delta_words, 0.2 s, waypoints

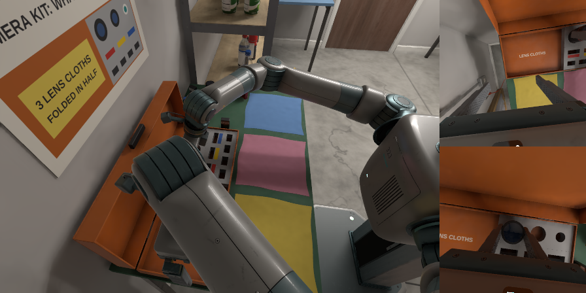R -129 634 476, -27 96 5, 16 0 99, 56. L -63 484 152, 0 100 0, 16 0 99, 128. Base. Camera 1503, -1 76 65, 100 2 0

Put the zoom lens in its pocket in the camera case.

R down 7 near 1 tipaway 0 close 4 L right 0 tipaway 0 B500500500
